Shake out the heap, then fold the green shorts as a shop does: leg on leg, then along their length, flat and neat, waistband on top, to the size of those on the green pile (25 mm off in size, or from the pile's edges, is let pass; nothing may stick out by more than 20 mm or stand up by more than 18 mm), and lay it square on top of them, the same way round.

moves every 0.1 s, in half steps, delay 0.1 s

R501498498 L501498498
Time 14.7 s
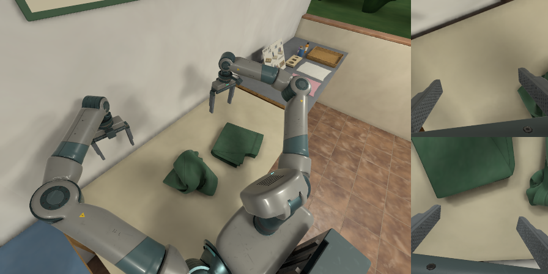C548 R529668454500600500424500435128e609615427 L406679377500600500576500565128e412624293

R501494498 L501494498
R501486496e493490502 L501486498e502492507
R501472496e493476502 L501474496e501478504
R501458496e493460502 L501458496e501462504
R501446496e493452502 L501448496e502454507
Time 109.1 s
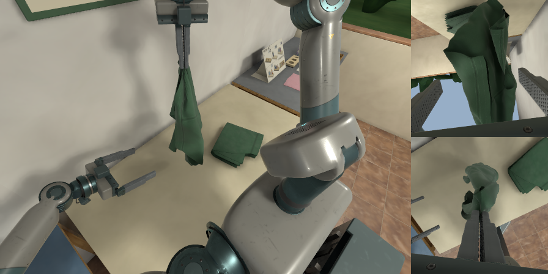C548 R486574387500600500596500527003e570525380 L451648344566531568428500570128e405622213

hold
L503500519501508498494
L506504539501516498485
R504498501 L509508560503526497500
L512510570503532495490e471550623
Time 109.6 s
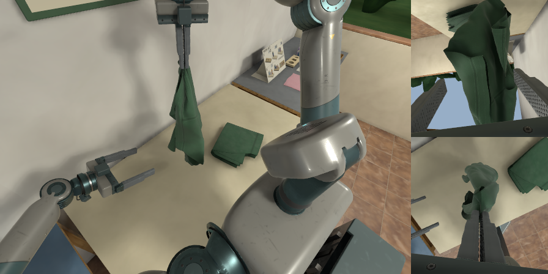C548 R487574386500600500596500527003e570525380 L451649347569530565431500573113e403623218

L518512571504534493500e479568633
L526512565504534493490e489578632
L533510556504534493500e499574628
L538510550504534493491e507572628
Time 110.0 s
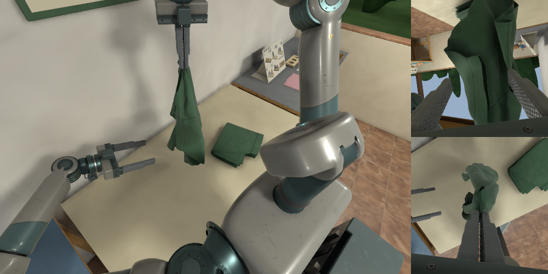C548 R486574387500600500596500527003e570525380 L453651360582526550448501585093e399633240

L542510544504536493500e514566624
L543510541504534493491e521560622
L546512537504534493500e525548616
L549510532503530495497e527542607
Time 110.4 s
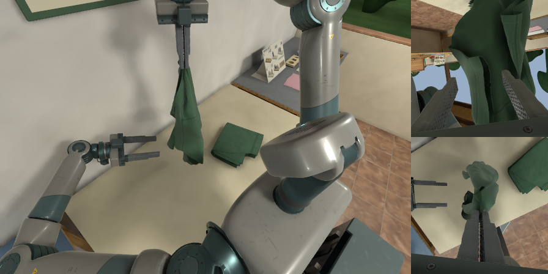C548 R486574387500600500596500527003e570525380 L459653368593521531468501595075e401645262

L557510526503522497500
L564508517
L570510510500502500500
L573510507
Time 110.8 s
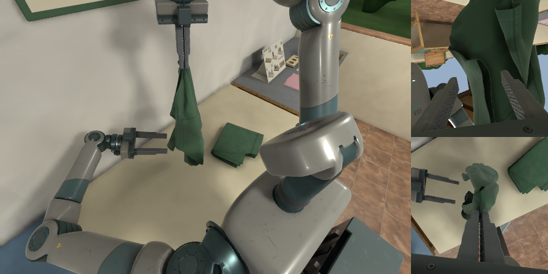C548 R486574387500600500596500527003e570526380 L468655373597517517482500598072e405652277

L572510509
L570510510500500500497
L560510510500500500497
L545506508
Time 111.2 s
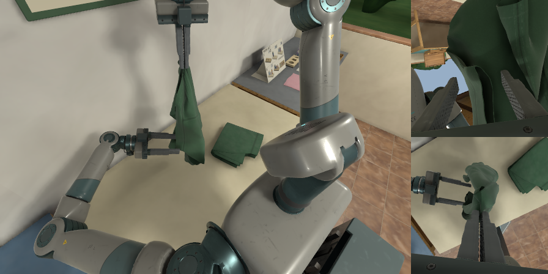C548 R486574386500600500596500527003e570525380 L481657375597518517482500598071e407655279

L528502503
hold
hold
hold
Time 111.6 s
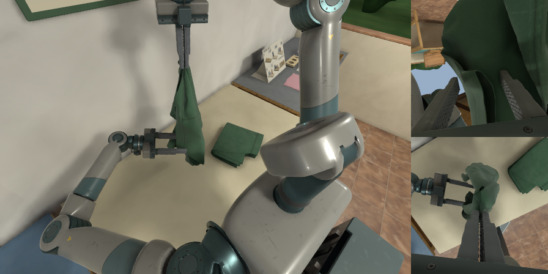C548 R486574387500600500596500527003e570526380 L487658376597518517482500598069e408656281

hold
hold
hold
hold
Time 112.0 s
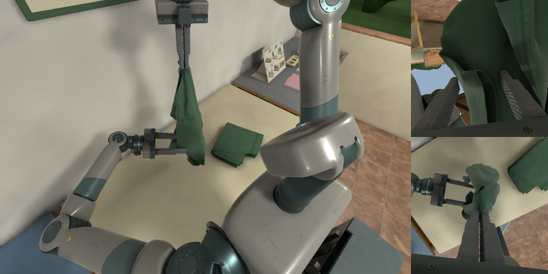C548 R486574387500600500596500527003e570526380 L486658376597517517482500598069e408656281

hold
hold
hold
hold
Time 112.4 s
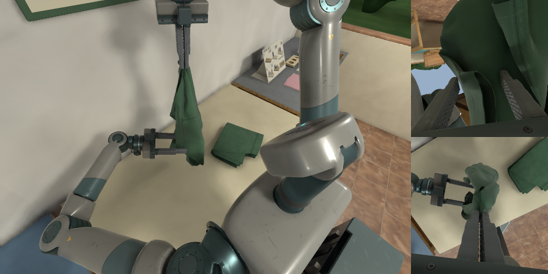C548 R486574387500600500596500527003e570526380 L486658376597517517482500598069e408656281

hold
hold
hold
hold
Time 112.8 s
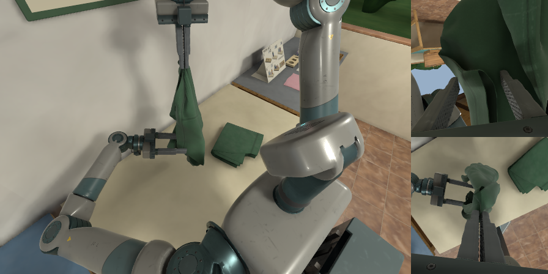C548 R486574387500600500596500527003e570526380 L486658376597517517482500598069e408656281

hold
hold
hold
hold
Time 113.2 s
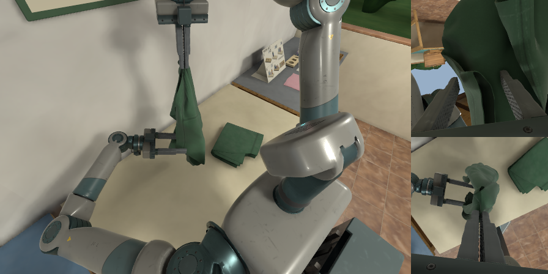C548 R486574387500600500596500527003e570526380 L486658376597517517482500598069e408656281

hold
hold
hold
hold
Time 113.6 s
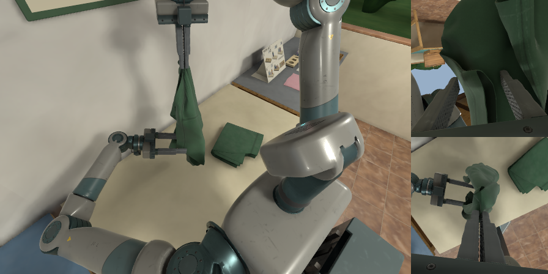C548 R486574387500600500596500527003e570526380 L486658376597517517482500598069e408656281

hold
hold
hold
hold
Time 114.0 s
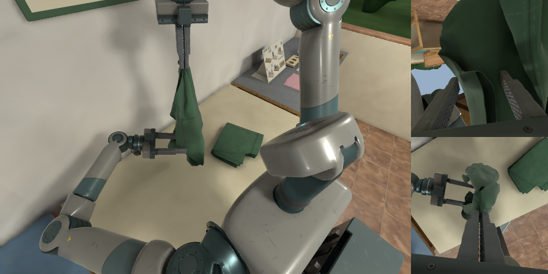C548 R486574387500600500596500527003e570526380 L486658376597517517482500598069e408656281

hold
hold
hold
hold
hold
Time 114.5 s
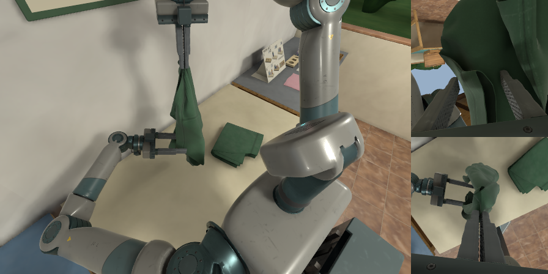C548 R486574387500600500596500527003e570526380 L486658376597517517482500598069e408656281

hold
hold
L502500499500500500461
hold
hold
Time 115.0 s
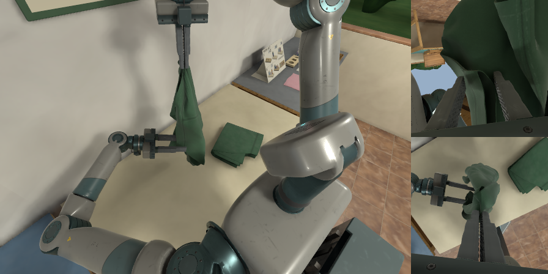C548 R486574387500600500596500527003e570526380 L486658376597517517482500598048e408656281

hold
L502498499500500500470
hold
hold
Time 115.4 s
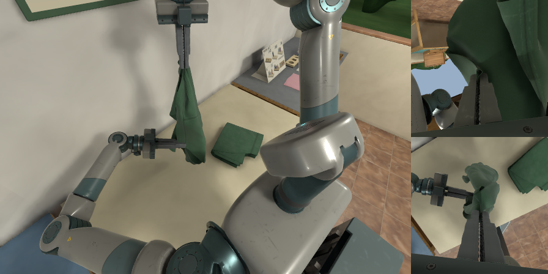C548 R486574387500600500596500527003e570526380 L486659376597517517482500598003e408656281

hold
hold
hold
hold
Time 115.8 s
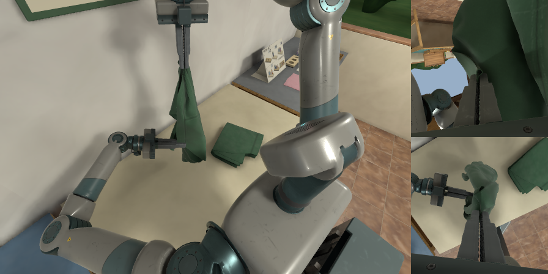C548 R486574387500600500596500527003e570526380 L486658376597517517482500598003e408656281

hold
hold
R505500503500504500500 L494490492498496508500
R511504507500508500500 L483482485496490515500
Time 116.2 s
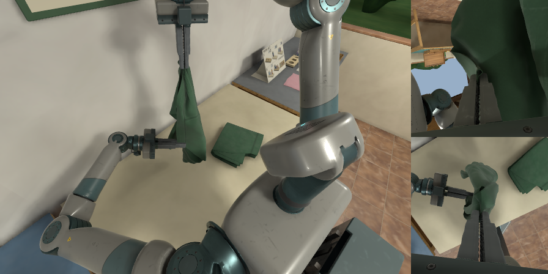C548 R486574387500600500596500527003e570526380 L486659376597517518482500598003e408656281

R513508512500512500500 L469470475494484523500
R515512512501512502500e510508523 L463464469492482529500
R514514516501514502500e508512531 L458458464489480532500
R514518516502514501500e508516533 L456456463489480532500
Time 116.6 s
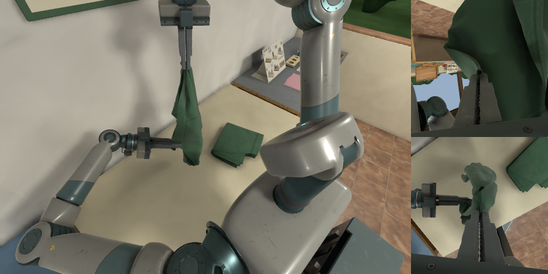C548 R488576389500600500598500521003e571526382 L481654372591532525473501596003e403647274

R515520521500514500500e506512524 L456454463489480532500
R514522518500512500500 L456452463489480532500
R512522518500514500500 L456450463487480532500
R512522516500514500500 L457448461487480532500
